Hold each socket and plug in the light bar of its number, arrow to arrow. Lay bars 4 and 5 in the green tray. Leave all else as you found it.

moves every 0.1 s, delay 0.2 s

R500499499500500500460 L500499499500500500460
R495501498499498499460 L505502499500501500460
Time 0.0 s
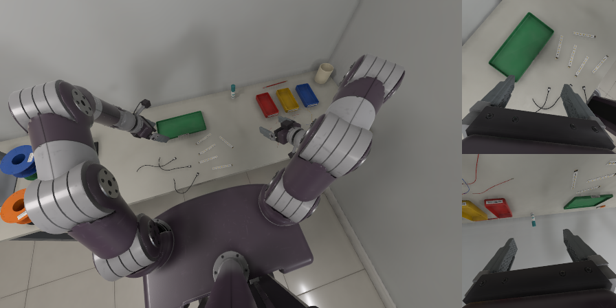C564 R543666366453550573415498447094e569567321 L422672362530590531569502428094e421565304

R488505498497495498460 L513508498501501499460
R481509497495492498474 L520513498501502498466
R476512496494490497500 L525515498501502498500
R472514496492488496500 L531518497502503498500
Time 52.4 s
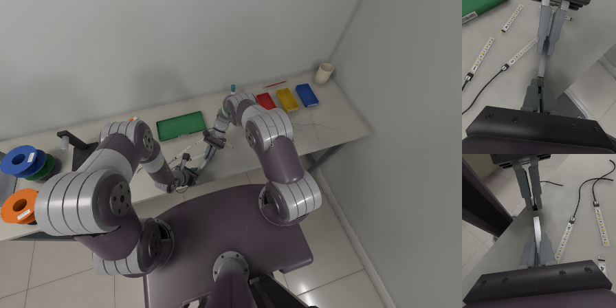C564 R471707343460567437416501554011e509612342 L460706328531582548584500445011e442589302

R498499497
R499499497
R499499497
R499499497 L501499500
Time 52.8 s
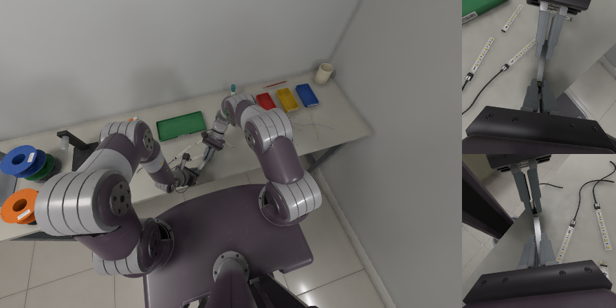C564 R470708341460567437416501555011e508611342 L460706328531582548584500445011e442589302

R499499497
R499499497
R499499497
hold
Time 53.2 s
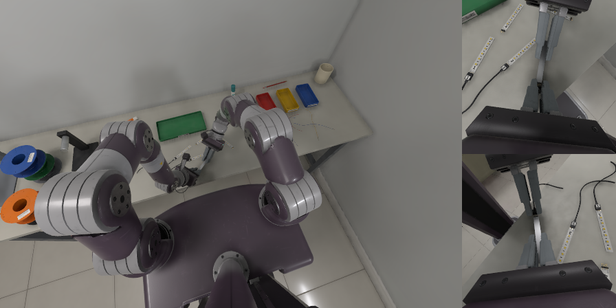C564 R469708340460567437416501555011e507611341 L460706328531582548584500446011e442589302

hold
R501499499
R502499500
hold
hold
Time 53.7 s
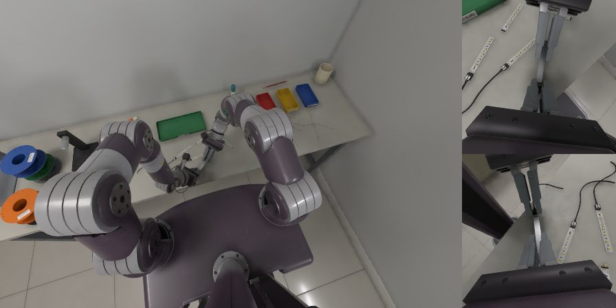C564 R470708341460567438417501555011e508611341 L461706328531582548584500445011e442589302

R499499497
hold
R498499496 L500499500
R498499495
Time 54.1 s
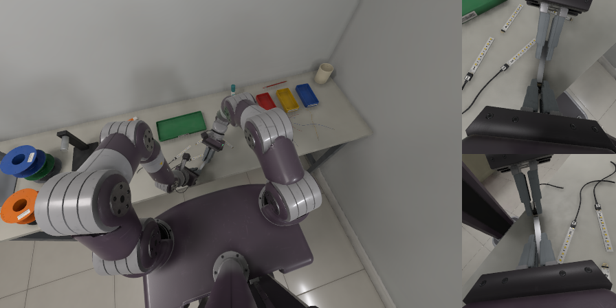C564 R470708341460567438416501555011e508611341 L461706328531582548584500445011e442589302

R498499495
R498500495499500501500
R498500494
R498500494
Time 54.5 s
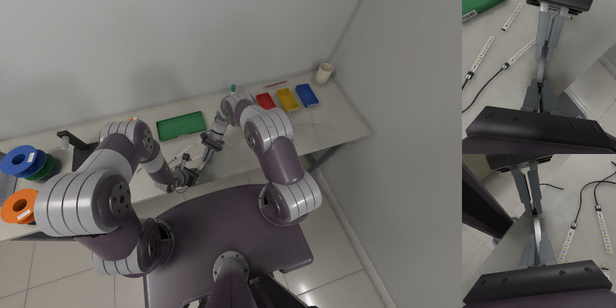C564 R469707340460567438416501555011e507610341 L460706328531583547584500446011e442589302

R497499493
R497500493
R497500493
R497500493
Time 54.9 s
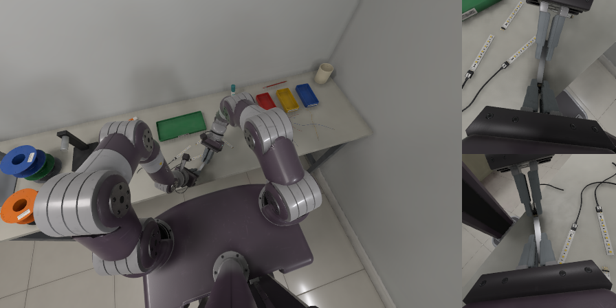C564 R469707339460568438416501554011e507610341 L460706327530583547584500446011e442589302

R497500493
hold
hold
hold
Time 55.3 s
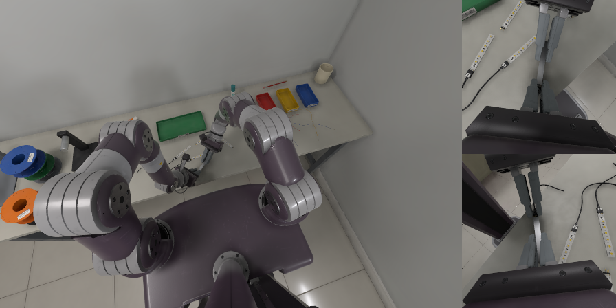C564 R468707339460567438416501554011e506610340 L460706327531583547584500446011e442589302

R500499498
R502499501
R502500502
R502500501 L501500501501500499500
hold
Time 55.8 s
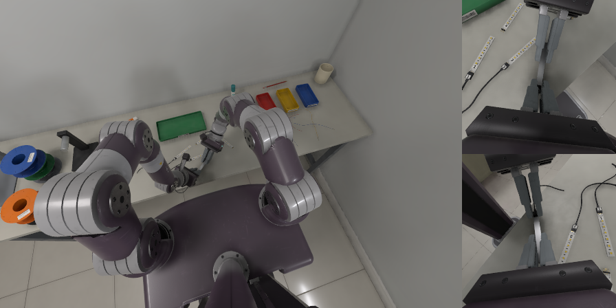C564 R469707339460567438416501555011e507610341 L460706328531582548584500445011e442589302

hold
L500499499
R501499500
R501499500500500500517
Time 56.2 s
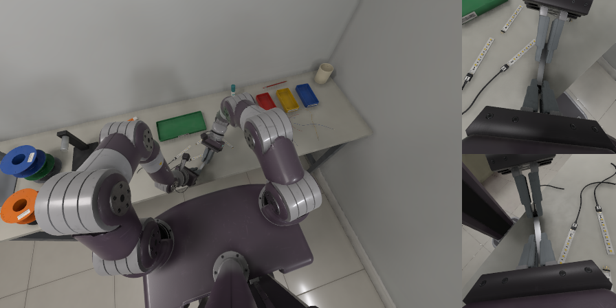C564 R469708340459566437416501555011e507611341 L461706329532582548584500445011e442589302

hold
hold
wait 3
R501498500 L500500499
R505493505 L500506500
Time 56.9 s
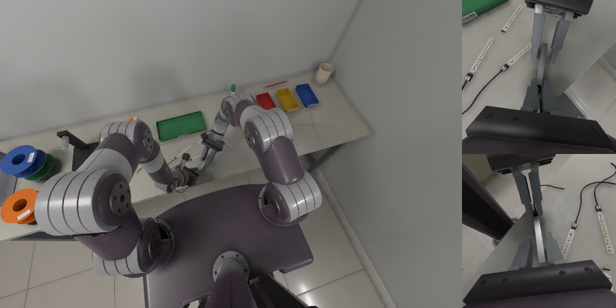C564 R469707340459566437416501555028e507611341 L461706329532582548584500445011e442589302

R509488509 L500511500
R512487509 L500511500
R512489506 L500509499500500501512
R507493503
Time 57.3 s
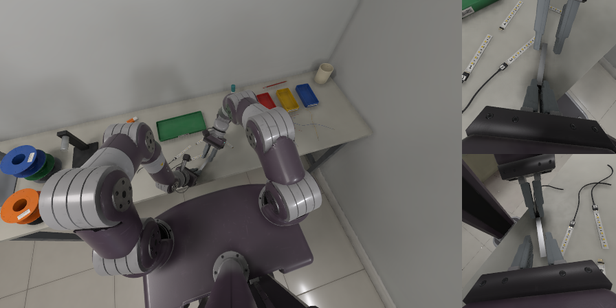C564 R472704342459566437416501555028e509609342 L461709329532582548584500445011e442592303

hold
hold
hold
hold
R509495499 L501493505500501500500
